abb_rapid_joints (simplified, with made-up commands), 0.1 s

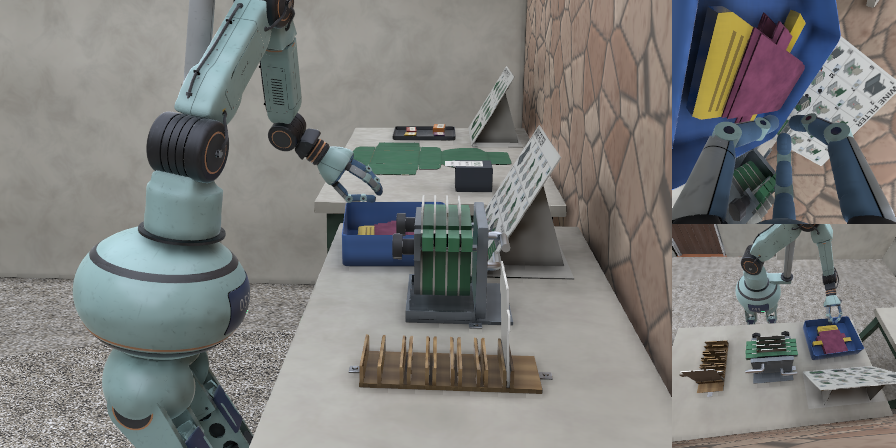R joints -75 38 116 -94 56 150, 290 452 938, 81 8 -59, 59 4 81, 15, tips 0 -16 146, 13 8 146, -13 8 146. Torso joints 280. Base. Camera 455 -1630 1429, -12 96 -26, 99 12 -1
MoveAbsJ [-75.0,38.4,115.7,-94.3,56.0,150.2], v10, fine, tool0;
g_MoveTo 15.1;
Set_thumb [0.0,-15.6,146.1];
Set_index [13.2,7.9,146.2];
Set_middle [-13.5,8.0,146.4];
Set_torso [280.0];
Set_base [0.0,0.0,0.0];

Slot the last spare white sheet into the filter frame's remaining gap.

MoveAbsJ [-72.6,30.9,120.1,-90.9,51.8,145.4], v300, fine, tool0;
g_MoveTo 15.3;
Set_thumb [0.0,-15.8,146.0];
Set_index [13.1,8.0,146.2];
Set_middle [-13.1,8.0,146.4];
